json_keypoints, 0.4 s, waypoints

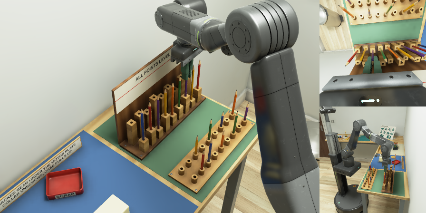R 631 -161 162, 0 0 -100, -23 97 0, 6. Base. Camera -34 456 890, 57 -44 -69, -61 -79 -1
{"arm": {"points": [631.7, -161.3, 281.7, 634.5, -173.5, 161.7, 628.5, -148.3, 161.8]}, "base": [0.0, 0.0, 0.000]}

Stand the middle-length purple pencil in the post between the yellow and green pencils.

{"arm": {"points": [631.3, -161.0, 274.9, 636.0, -180.5, 154.9, 626.9, -141.6, 154.9]}, "base": [-0.6, -0.1, 0.000]}
